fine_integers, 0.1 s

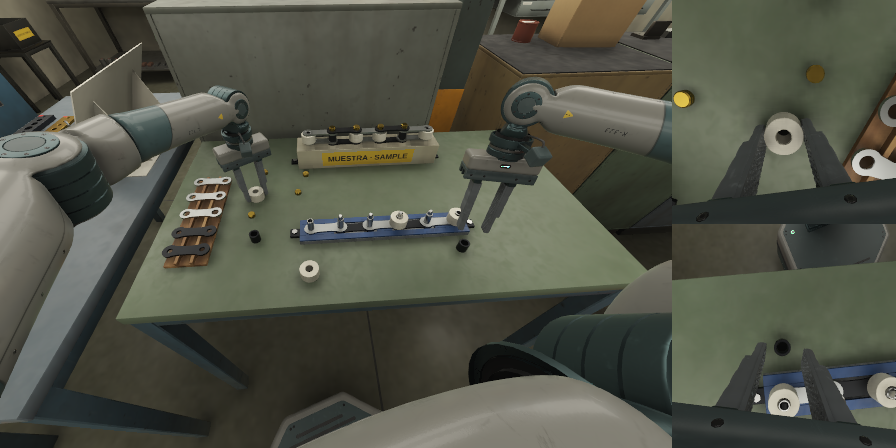R 379 -464 86, -20 12 -97, 51 86 0, 44. L 746 -15 18, 0 0 -100, -26 97 0, 43. Camera 128 -31 534, 61 -23 -75, -36 -93 0
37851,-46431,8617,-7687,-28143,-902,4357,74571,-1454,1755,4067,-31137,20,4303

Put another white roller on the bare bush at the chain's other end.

37455,-46300,8701,-7501,-28008,-962,3866,74556,-1405,1697,4075,-31143,104,2976
